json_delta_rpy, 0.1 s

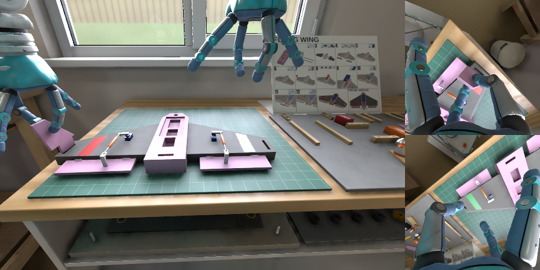R 400 -249 192, -1 -1 -100, 98 -22 -1, 45, tips 0 -29 123, 96 0 108, 0 29 123, -96 0 108. L 558 92 93, 1 0 -100, 42 91 1, 2, tips 0 8 123, 91 0 112, 0 -7 123, -93 0 111. Base. Head -26 28. Camera 159 -41 232, 79 -40 -46, -45 -90 0

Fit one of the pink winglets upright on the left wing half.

{"left": {"position": {"x": 0.1, "y": 0.1, "z": -4.6}, "rotation": {"roll": 0.1, "pitch": -0.2, "yaw": 0.0}, "grip": 0.00}}
